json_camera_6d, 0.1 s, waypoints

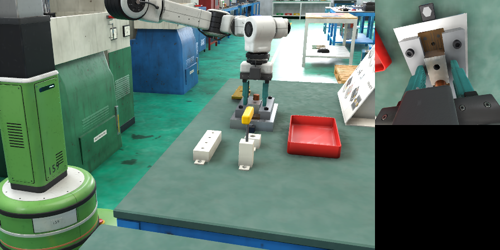R 214 -75 1279, 0 95 31, -96 -8 26, 49. Base. Camera 398, -1 -95 -31
{"arm": {"position": [0.214, -0.075, 1.279], "rotation": [-0.270, 0.298, -0.915, -0.963, -0.079, 0.258], "gripper": 0.049}, "base": [0.000, 0.000, 0.000]}

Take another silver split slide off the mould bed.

{"arm": {"position": [0.214, -0.075, 1.279], "rotation": [-0.263, 0.298, -0.918, -0.965, -0.078, 0.251], "gripper": 0.009}, "base": [0.000, 0.000, 0.000]}
